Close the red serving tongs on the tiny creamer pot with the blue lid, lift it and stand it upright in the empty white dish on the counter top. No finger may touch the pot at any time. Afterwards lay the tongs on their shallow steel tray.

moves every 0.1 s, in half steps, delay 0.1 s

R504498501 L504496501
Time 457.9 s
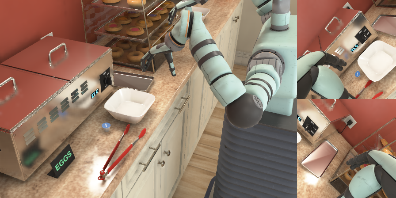C534 R528629570500600500408500539080t513490603i518589604m503590605e586581628 L505637490500600501592500461081t513510603i518411604m503410605e559630426

Lm500501500
Li498500500m500516499
Li497500500m500537488
Li496500500m501548468
Lm502538463
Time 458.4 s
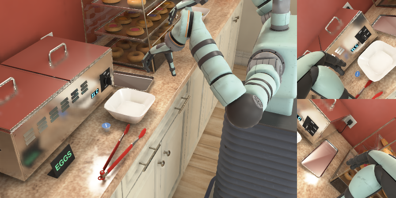C534 R529629570500600500408500539080t513490603i518589604m503590605e586581627 L505637490500600501592500461075t513510603i516411604m503436600e559630426

Li498500500m502518471
hold
Lm500502494
Lm500500496
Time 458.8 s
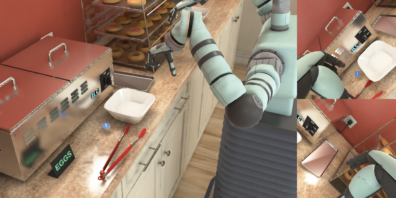C534 R529629570500600500408500539080t513490603i518589604m503590605e586581627 L505637490500600501592500461061t513510603i513411604m505463566e559630426

R507496506 L499502496t500494501i499506501
R512496514 L491508487t500489501i499511501
R523498528 L480518475502500499500t500488501i500511501m500500499
R532498541 L467528463504500499500t500487500i500512500
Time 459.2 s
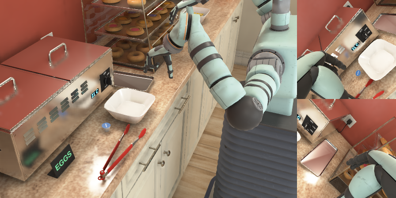C534 R530629572500600500408500539080t513490603i518589604m503590605e587581629 L503639488501600501592500461050t513503604i512419605m505463563e560632426

R538496547 L457538449504500499500t500491500i500507500
R543496553 L451544441505500497500t500491500i500511500m500500499
R544496555 L448548438505500497500t500497500i500502500m499500500
R544496555 L446548438504500499500t500494500i500506500m500500499
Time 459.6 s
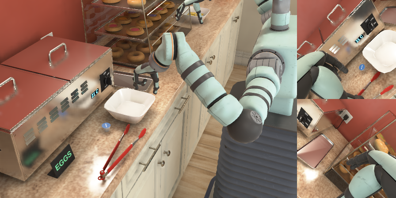C534 R538629583500600500408500539080t513490603i518589604m503590605e594581639 L492648476503600506592500461032t513492604i513430605m505463562e561641425

R544498555 L444548435504500499500t501483498i502515498m500500498
R544498555 L444548435506498500500t500498500i500504500m501500500e486544511
R542496554 L446550438506498500500t500503500i500496500m500500501e479540515
R539496549 L446550438505500497500i499491501e474528517
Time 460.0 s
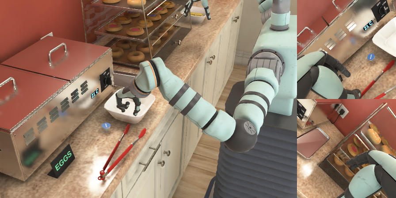C534 R547629595500600500408500539080t513490603i518589604m503590605e605582651 L479660462504599511592500461019t513483604i514439605m505463561e559651426

R532498539 L448554438504500499500e471530520
R521498527 L450558443504500499500
R514498517 L458562452
L471562466502498501500
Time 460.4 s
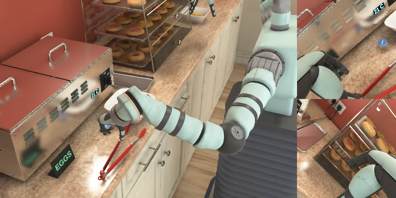C534 R553629603500600500408500539080t513490603i518589604m503590605e614585658 L468673449507599515592500460030t513490604i513432605m505463562e553657430

L485552481
L496536493
L502518499
hold
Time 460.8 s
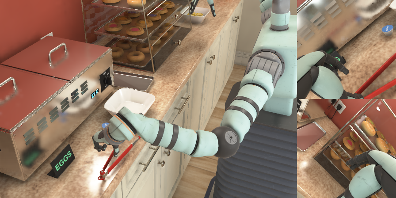C534 R553629603500600500408500539080t513490603i518589604m503590605e615585658 L464684445507598516592500461030t513490604i513432605m505463562e551663433

L504496501
hold
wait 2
R504496501
R505494504 L505492504
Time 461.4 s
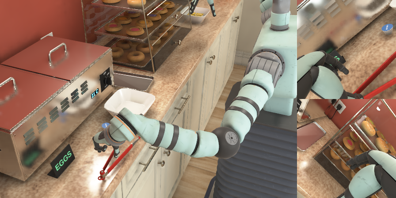C534 R553629603500600500408500539080t513490603i518589604m503590605e615585658 L464685445507598516592500461030t513490604i513432605m505463562e551664433

hold
hold
hold
L502506499t500498500i500502500
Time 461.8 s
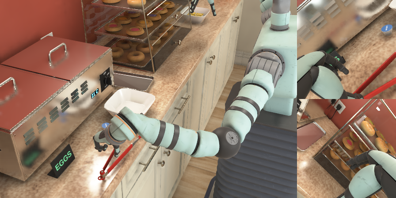C534 R554629604500600500408500539080t513490603i518589604m503590605e616585658 L465685445506598516592500461030t513490604i513432605m505463562e551663433

L504516499i500501500
L504530499t500490499i500509499m500500499
L502542499t500498500i500502500m500501500
L502542499t500495500i500506500m500501500
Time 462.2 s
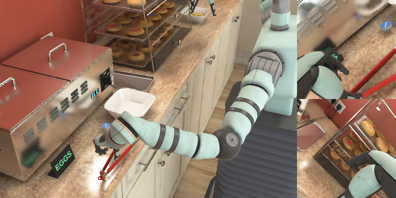C534 R553629603500600500408500539080t513490603i518589604m503590605e616585658 L465689445507598516592500461026t513487604i513434605m505463562e552666433

L504534501t500501500i500499500m500500501
L504524501
L504516501t500501500i500499500
L502506501
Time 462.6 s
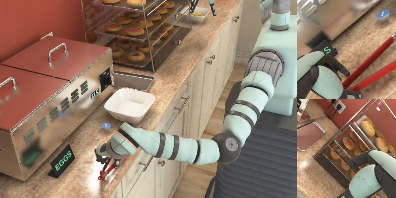C534 R553629603500600500408500539080t513490603i518589604m503590605e616585658 L465698444507598516592500461022t513484604i513437605m505464563e553670435

hold
hold
L504496501t500497500i500503500
Lt500495500i500505500
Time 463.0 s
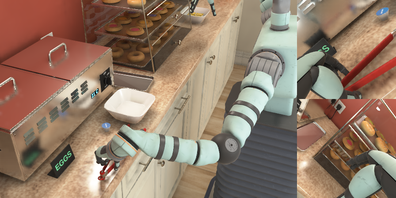C534 R553629604500600500408500539080t513490603i518589604m503590605e616585658 L465699444506598516592500461023t513485604i513436605m505464563e553671435

hold
Lt500496500i500505500
Lt500497500i500505500
Lt500497500i500505500
